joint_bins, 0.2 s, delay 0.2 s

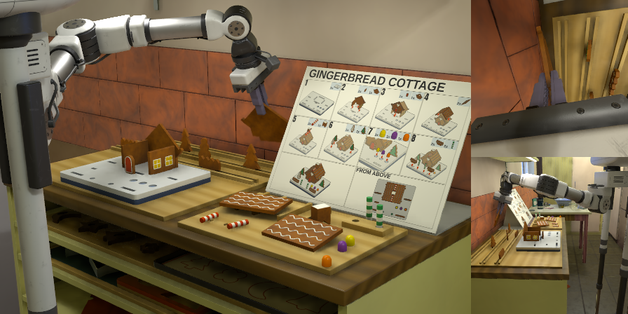R joints -31 108 86 91 88 80 30, 830 -169 1007, 35 -7 -93, -93 2 -36, 7. Torso joints 587. Base. Camera -681 -1102 1360, 80 54 -26, 55 -83 -2

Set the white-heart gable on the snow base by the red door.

119 128 111 155 132 140 50 0 128 128 128 128
